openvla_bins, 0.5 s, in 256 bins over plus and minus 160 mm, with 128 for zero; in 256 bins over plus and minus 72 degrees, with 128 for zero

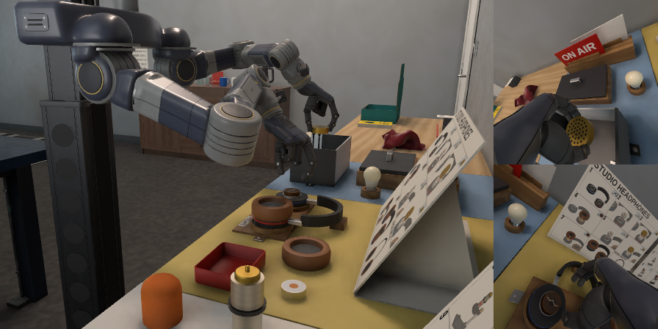R 113 17 1004, 0 97 25, 83 14 -54, 50, tips 15 15 125, 23 80 126, 6 80 125, -10 40 66, -21 39 59. L 218 -113 1244, -1 97 26, -98 4 -19, 44, tips 16 -17 124, 24 -76 125, 7 -77 125, -10 -43 56, -22 -42 51. Base. Camera 373, 1 -97 -26

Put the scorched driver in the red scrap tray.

127 142 146 128 128 128 144 128 125 128 128 130 128 128 130 128 128 128 129 128 128 128 128 128 128 128 128 128 77 128 128 128 128 128 128 128 128 128 128 128 128 128 128 128 128 128 128
